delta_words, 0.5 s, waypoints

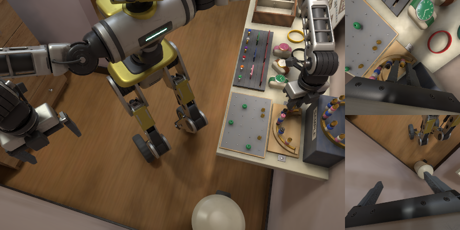R -340 541 222, 0 100 0, 82 0 57, 110. L 344 743 421, 0 100 0, 97 0 24, 20. Base. Camera 812, -8 88 47, 100 9 0

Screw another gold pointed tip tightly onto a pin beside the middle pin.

L left 5 up 41 near 4 ccw 3 B500500500
